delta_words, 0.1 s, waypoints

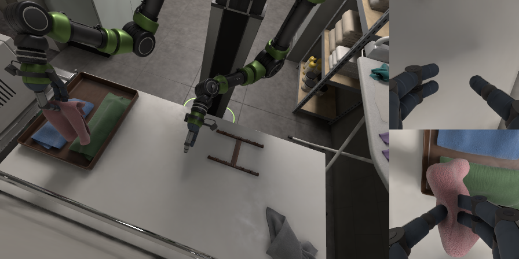R -385 524 364, -1 99 -10, 7 10 99, 9, tips 0 -16 144, 12 10 146, -12 9 146. L 38 701 313, -18 83 -53, -27 -56 -78, 37, tips 0 28 145, 12 -26 146, -12 -26 146. Base. Camera 1628, 8 87 48, 100 -9 0

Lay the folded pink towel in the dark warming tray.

R left 27 down 1 away 10 cw 4 close 9t500516494i500488495m500487494 L right 1 tipaway 0 open 1t500500500i500499500m500500500 B500500500
